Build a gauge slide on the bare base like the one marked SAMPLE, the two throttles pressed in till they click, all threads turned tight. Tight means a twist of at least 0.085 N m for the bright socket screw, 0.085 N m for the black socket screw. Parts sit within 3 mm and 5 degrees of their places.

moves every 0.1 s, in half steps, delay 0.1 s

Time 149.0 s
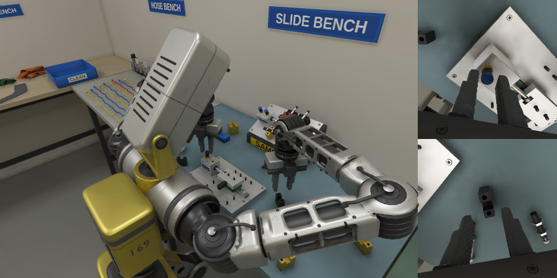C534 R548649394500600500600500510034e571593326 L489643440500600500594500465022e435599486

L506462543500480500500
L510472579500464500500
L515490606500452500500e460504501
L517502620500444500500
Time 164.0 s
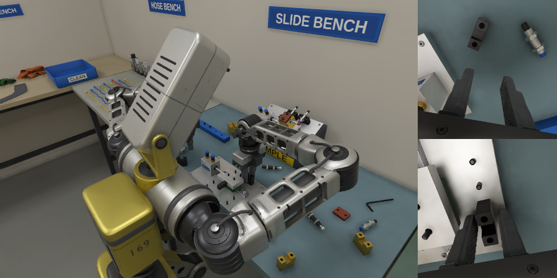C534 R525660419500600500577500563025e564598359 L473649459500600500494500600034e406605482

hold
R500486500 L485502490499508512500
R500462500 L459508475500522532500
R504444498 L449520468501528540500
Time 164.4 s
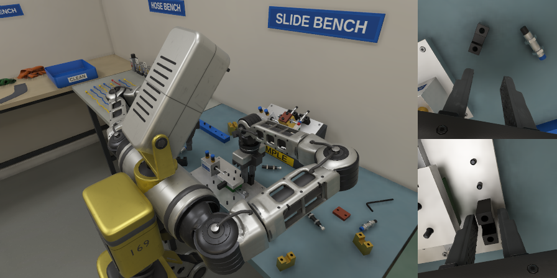C534 R525659419500600500577500563025e564598359 L471649457494600500498500600034e406604483

R511442495500498500500 L459532475501522533500
R532450483500488500500 L476530485502512518500
R563462467500476500500 L489516495500504507500
R591478452500466500500
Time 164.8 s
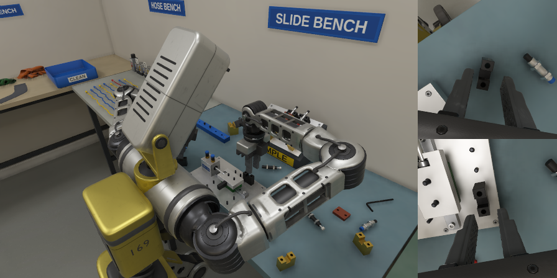C534 R530647417500600500573500568025e564593355 L463655453475597503512500599034e413604484

R604490444499462502500
R608498442500460500500e524514414
R609504443500460500500
R609506443498460499500
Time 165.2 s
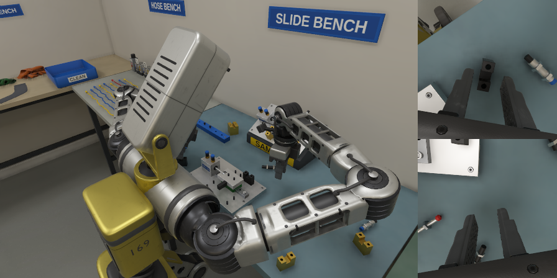C534 R552645405499600501552500585025e571596338 L463655453474597503512500599034e413604485

R608508442498460499500
R608506442500458500500
R608506442500458500500
R609506443501460498500
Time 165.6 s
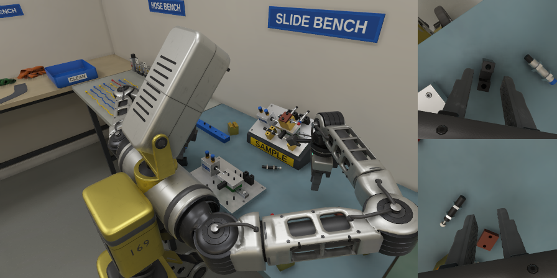C534 R575647393499600500525500597025e572600323 L463655453475597503512500599034e413604485

R609506443500460497500
R609506443498458499500e497506473
R607506443498458499500e497500483
R594506451500464500500
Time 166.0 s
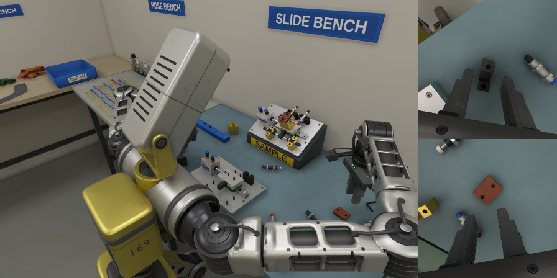C534 R598648380499600500496500600025e572603314 L463655453475597503512500599034e413604484

R571504462501472498500
R545502478501482498500
R520500490
R504500498498498499500
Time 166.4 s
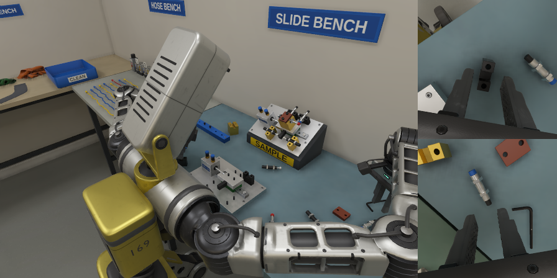C534 R611649373499600500479499598025e572604313 L463655453475597503512500599034e413604484

hold
hold
hold
hold
R499500504
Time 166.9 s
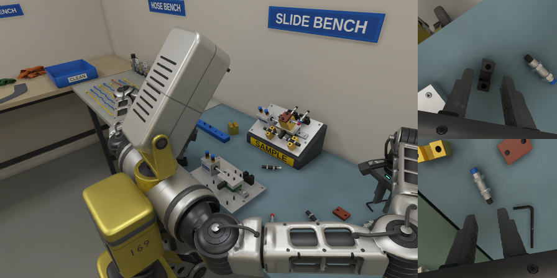C534 R611649373500600500478500598025e572604313 L463655453475597503512500599034e413604484

hold
hold
hold
R500500500500500500504 L500520500
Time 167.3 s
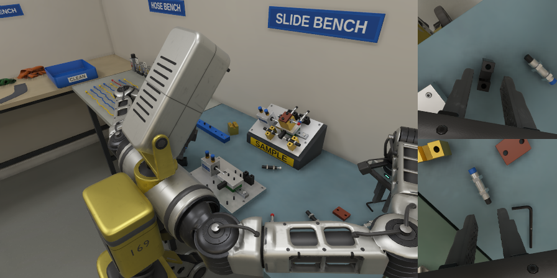C534 R611649373500600500478500598025e572604314 L463655453475597503512500599034e413604484

L498538499
L498542499
L500534500
L500520500
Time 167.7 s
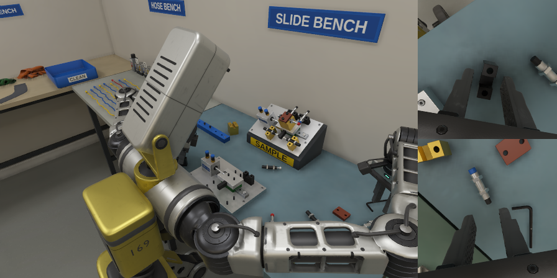C534 R611649373500600500478500598029e572604314 L463662453474597503512500599034e413607485

hold
hold
hold
L500500500500500500466
hold
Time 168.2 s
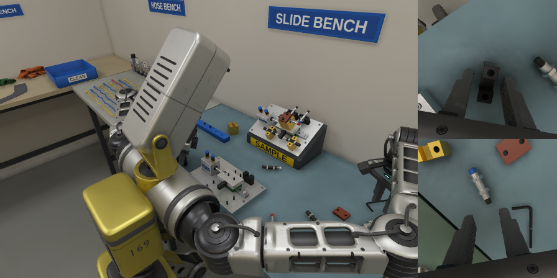C534 R611649373500600500478500598029e572604314 L463664453474597503512500599034e413608485

hold
hold
L501484498
L503454500e501478498
